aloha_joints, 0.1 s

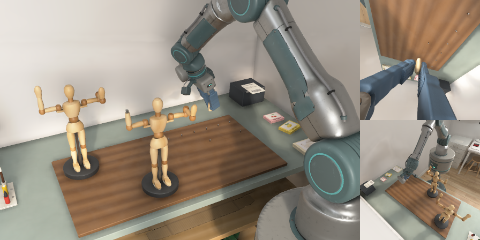R joints -16 45 87 -32 53 113, 657 75 189, 12 -41 -90, 97 25 2, 12. Torso joints 269. Camera -488 465 844, 83 -20 -51, -23 -97 0
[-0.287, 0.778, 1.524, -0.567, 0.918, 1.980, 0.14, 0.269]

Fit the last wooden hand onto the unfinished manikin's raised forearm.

[-0.378, 0.709, 1.532, -0.519, 1.008, 2.008, 0.10, 0.269]
